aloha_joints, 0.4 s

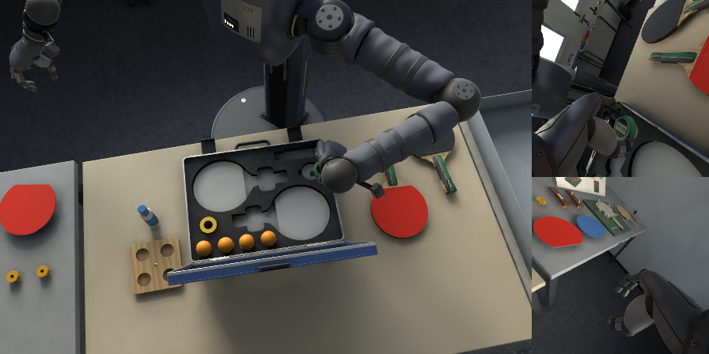R joints 74 74 -63 118 57 -90 70, 508 -386 174, 0 1 -100, 86 -51 0, 46, tips 15 16 124, 24 77 126, 7 77 125, -10 40 66, -21 39 59. L joints 73 89 -78 118 121 -102 -141, 291 366 97, 11 -24 -96, 97 24 4, 44, tips 16 -16 124, 23 -74 125, 6 -75 125, -10 -43 56, -22 -41 51. Torso joints 622. Base. Camera 747 506 1138, -31 -23 -92, -55 84 -2
[1.270, 1.556, -1.364, 2.052, 2.107, -1.782, -2.453, 0.45, 0.016, -0.016, 0.124, 0.023, -0.074, 0.125, 0.006, -0.075, 0.125, -0.010, -0.043, 0.056, -0.022, -0.041, 0.051, 1.291, 1.298, -1.096, 2.060, 0.991, -1.570, 1.213, 0.47, 0.015, 0.016, 0.124, 0.024, 0.077, 0.126, 0.007, 0.077, 0.125, -0.010, 0.040, 0.066, -0.021, 0.039, 0.059, 0.622, 0.000, 0.000, 0.000]

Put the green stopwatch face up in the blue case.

[1.328, 1.472, -1.509, 2.130, 2.040, -1.697, -2.496, 0.30, 0.015, -0.028, 0.123, 0.023, -0.069, 0.125, 0.006, -0.069, 0.124, -0.010, -0.043, 0.056, -0.021, -0.041, 0.052, 1.291, 1.299, -1.096, 2.059, 0.992, -1.569, 1.213, 0.48, 0.015, 0.016, 0.124, 0.024, 0.077, 0.126, 0.007, 0.077, 0.125, -0.010, 0.040, 0.066, -0.021, 0.039, 0.059, 0.622, 0.000, 0.000, 0.000]
